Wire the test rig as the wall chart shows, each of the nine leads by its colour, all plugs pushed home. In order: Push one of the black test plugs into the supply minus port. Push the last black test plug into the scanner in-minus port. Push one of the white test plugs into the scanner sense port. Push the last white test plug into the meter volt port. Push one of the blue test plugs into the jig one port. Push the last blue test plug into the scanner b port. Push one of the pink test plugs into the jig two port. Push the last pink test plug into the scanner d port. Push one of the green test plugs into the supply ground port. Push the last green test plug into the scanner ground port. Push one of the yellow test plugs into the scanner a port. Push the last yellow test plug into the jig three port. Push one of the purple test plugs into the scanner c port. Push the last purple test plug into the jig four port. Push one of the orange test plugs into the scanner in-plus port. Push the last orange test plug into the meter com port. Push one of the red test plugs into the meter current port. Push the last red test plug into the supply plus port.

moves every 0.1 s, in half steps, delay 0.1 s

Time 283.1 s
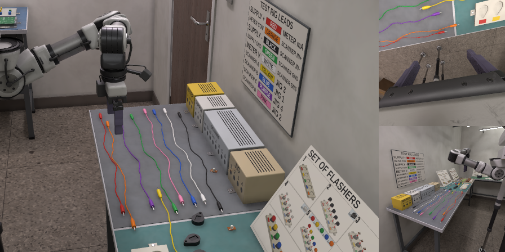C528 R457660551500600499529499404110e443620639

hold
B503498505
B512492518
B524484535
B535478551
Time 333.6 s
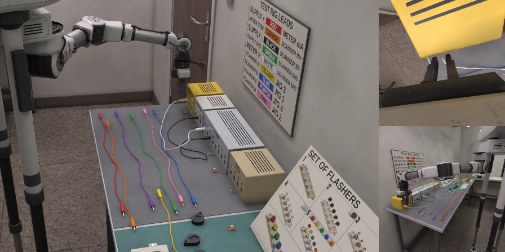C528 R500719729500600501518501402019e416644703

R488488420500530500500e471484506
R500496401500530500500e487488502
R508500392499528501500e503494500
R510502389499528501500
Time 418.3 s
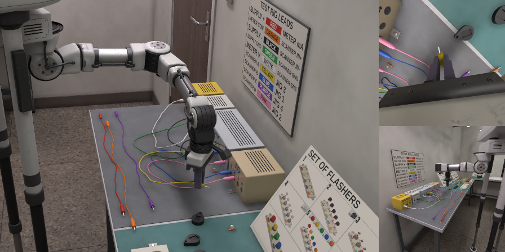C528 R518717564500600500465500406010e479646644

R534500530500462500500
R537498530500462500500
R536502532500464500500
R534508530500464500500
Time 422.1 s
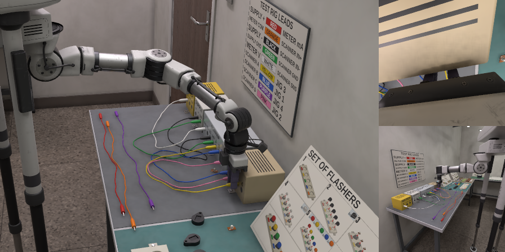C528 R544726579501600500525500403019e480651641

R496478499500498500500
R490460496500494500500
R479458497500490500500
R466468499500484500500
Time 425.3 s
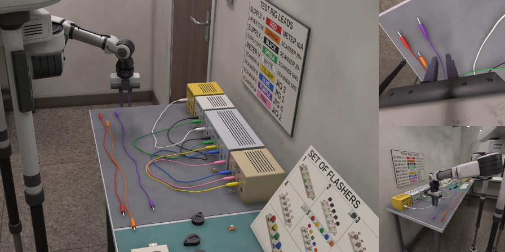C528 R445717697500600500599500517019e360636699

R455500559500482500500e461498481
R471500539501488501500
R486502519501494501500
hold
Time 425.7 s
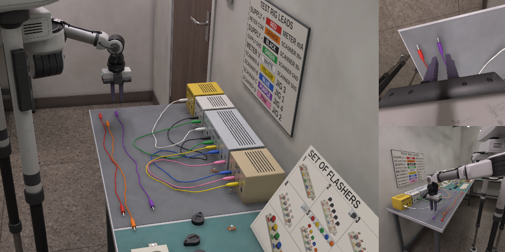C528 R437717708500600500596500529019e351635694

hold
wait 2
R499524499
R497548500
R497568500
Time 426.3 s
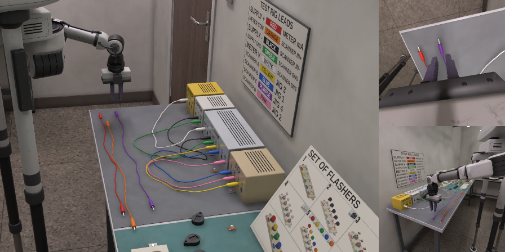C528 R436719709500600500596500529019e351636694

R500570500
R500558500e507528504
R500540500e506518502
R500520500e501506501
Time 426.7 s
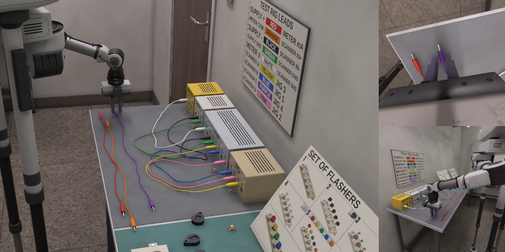C528 R436733709500600500596500529019e352644695

R500506500
hold
hold
R500504500500500500481
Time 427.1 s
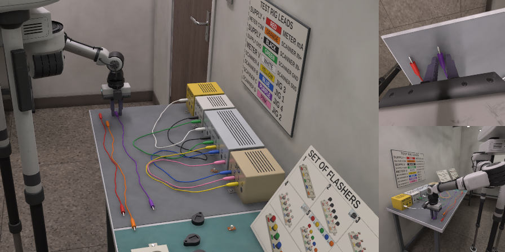C528 R436735709500600500596500529019e352645695

hold
hold
hold
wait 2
R500492500
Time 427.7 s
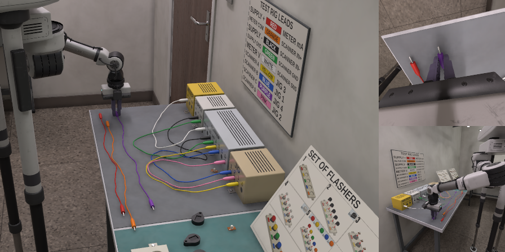C528 R436735709500600500596500529010e352645695

R501468499
R507446493500502500500
R517436481500508500500
R528444469500514500500e515466508
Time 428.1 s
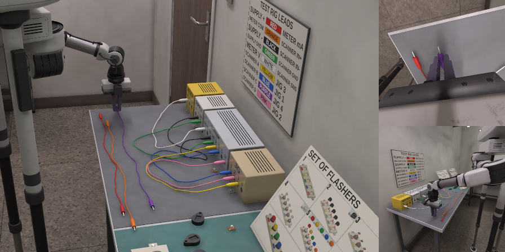C528 R437727708500600500596500527010e352642695

R536460460500518500500e529474512
R546472448500524500500e541488517
R561480431499530499500e560496523
R570484421500534500500e577496528
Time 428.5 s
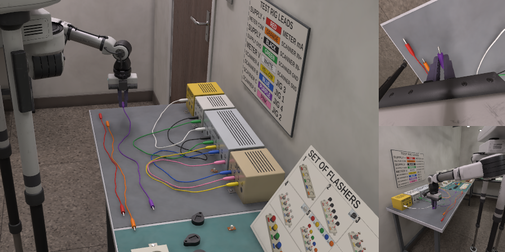C528 R446719698500600500599500513010e357637698

R574492416500536500500e585502527
R576496415499538499500e591508524
R576496415499538499500e600512519
R576500415500538500500e606512516
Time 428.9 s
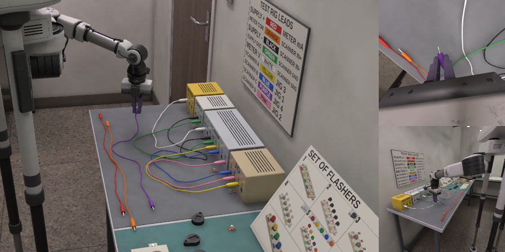C528 R462717680500600500599500486010e374637703

R576502415500538500500e612512509
R576500415500538500500e613510502
R574500416499536499500e613508493
R574500416499536499500
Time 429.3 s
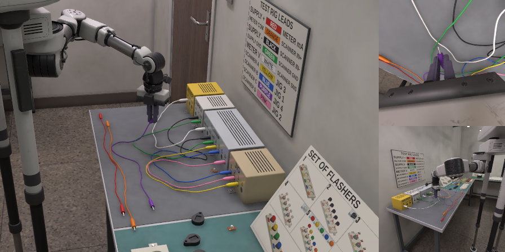C528 R478717662500600500591500459010e398639705

R576498417500538500500
R576502415500538500500e614512470
R576500415499538499500e610504464
R576498415500538497500
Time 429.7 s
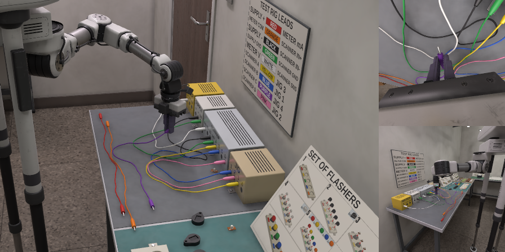C528 R492717647499600500579501438010e422641701

R576498415501536499500
R576500415500536500500e599506443
R576500415499538499500e590506438
R572504425499538499500e578512439
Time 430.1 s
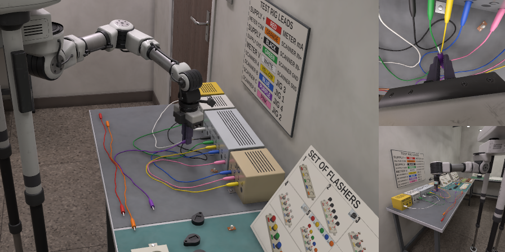C528 R510717627499600500556500417010e444642690

R561516440501536499500e564516442
R550534461501534499500e547520456
R539546486500530497500e528520471
R531540504499522499500
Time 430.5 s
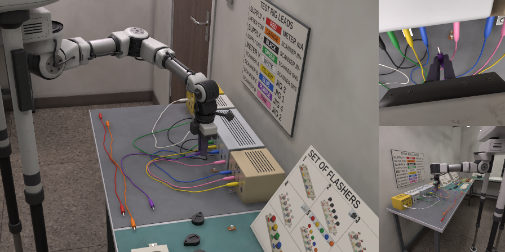C528 R521721616500600501536501407010e459645678

R529520510500512500500
R522508506
R511502502
hold
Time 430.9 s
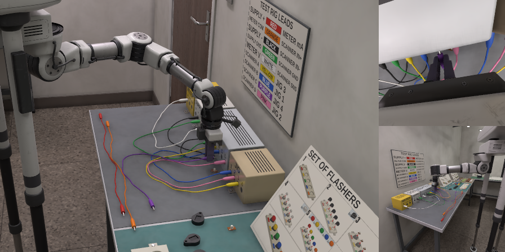C528 R527726617500600500525500403010e461648675

hold
R507500504499502499500
R516500506
R519500506
R516500503
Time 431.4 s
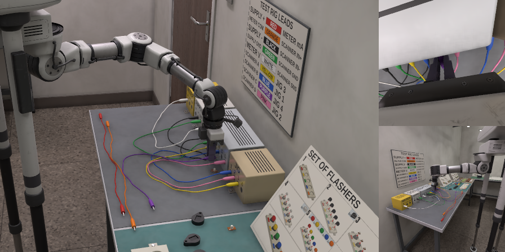C528 R529726617500600500525500403010e461649675

R516500503501500499500
R520500504
R523500507
R523500507
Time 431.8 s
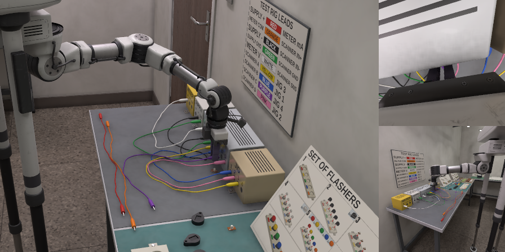C528 R532726618500600500525500403010e463649673

R523500507
R524500506
R519500506
R517500505
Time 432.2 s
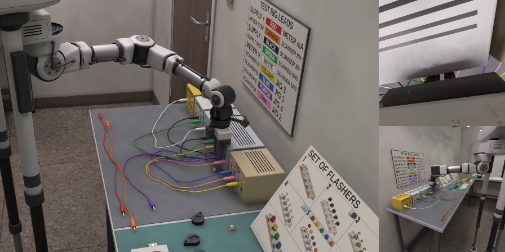C528 R534726619499600500525500403010e464650671

R509500502
R500500500
R497500500
hold
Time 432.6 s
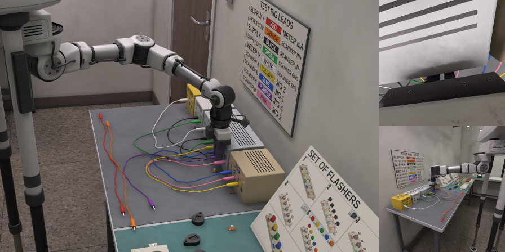C528 R534726619500600500525500403010e464650672

hold
R499498499500500500510
R499498499500500500509
hold
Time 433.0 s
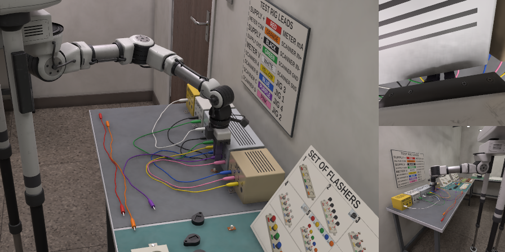C528 R534726619501600500525500403010e463650672

hold
R499498501e499494501
R494478500500502500500e499480504
R487458497500504500500
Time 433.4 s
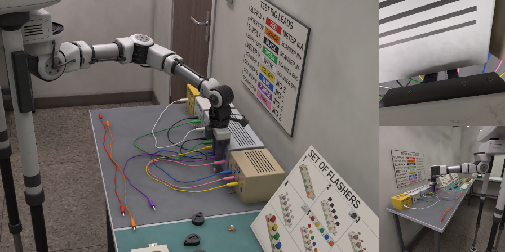C528 R534726619501600500525500403019e463649673

R475456492500510500500
R465466488500518500500
R457480476500526500500
R451488462500532500500e493490507
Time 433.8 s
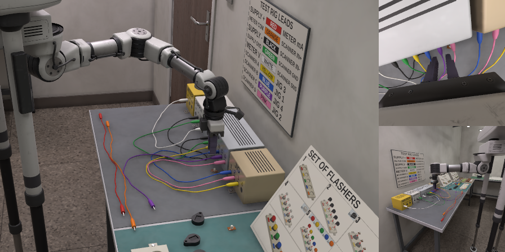C528 R528718616501600500515500401019e461645675

R450494451500538503500e504488498
R451500443500538503500e509490492
R451502441500538500500
R453500442500540500500
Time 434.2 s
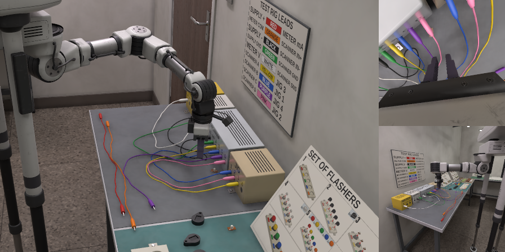C528 R518717606501600500488500401019e461643675

R453502442500540500500
R451502441500538500500
R451502443500538500500e518496476
R453500442500540503500e521494473
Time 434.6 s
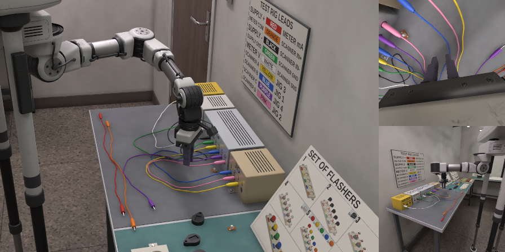C528 R508717593501600500460500408019e464643672

R453500442500540503500e522496472
R451502441500538500500
R451502443500538500500
R451500443500538500500
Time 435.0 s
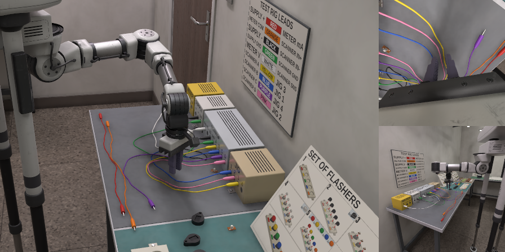C528 R498717581500600500436500423019e469643666

R453500442500538500500e524498460
R453502442500540500500e528498456
R454502443500538500500e524498455
R457500449500534500500
